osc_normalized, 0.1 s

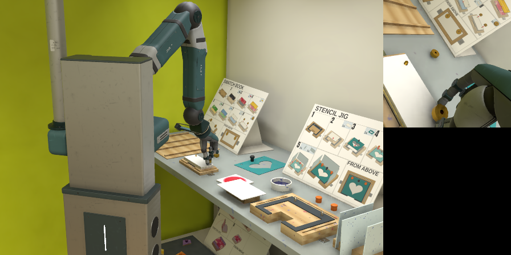R 447 -160 42, 0 0 -100, 91 -41 0, 8, tips 9 30 125, 22 61 125, 6 45 69. Base. Camera -1297 -591 683, 92 27 -27, 28 -96 0

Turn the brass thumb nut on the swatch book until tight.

[0.000, 0.000, 0.000, 0.000, 0.000, 0.000, 1.00, 0.000, 0.000, 0.000, -0.010, -0.001, 0.000, 0.000, 0.000, 0.000, 0.000, 0.000, 0.000]
